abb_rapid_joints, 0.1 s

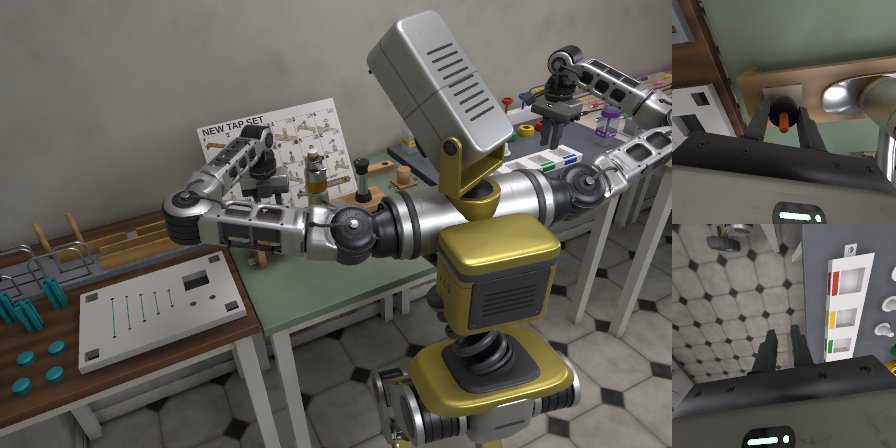R joints 127 77 -103 107 -75 110 105, 361 -380 981, 0 0 -100, 96 29 0, 20. L joints 125 74 -116 111 101 -94 -154, 382 358 901, 0 0 -100, -14 -99 0, 36. Torso joints 283. Base. Camera -628 356 1535, 82 -13 -56, -21 -97 -8
T_ROB_R: MoveAbsJ [127.2,76.7,-102.7,107.1,-74.6,109.8,105.3], vmax, fine, tool0;
T_ROB_R: g_MoveTo 20.1;
T_ROB_L: MoveAbsJ [124.6,74.3,-115.8,110.5,101.1,-94.4,-153.6], vmax, fine, tool0;
T_ROB_L: g_MoveTo 36.5;
Set_torso [283.5];
Set_base [0.0,0.0,0.0];

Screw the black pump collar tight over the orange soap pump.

T_ROB_L: MoveAbsJ [124.1,74.4,-115.2,110.5,101.1,-94.5,-139.2], vmax, fine, tool0;
T_ROB_L: g_MoveTo 51.5;
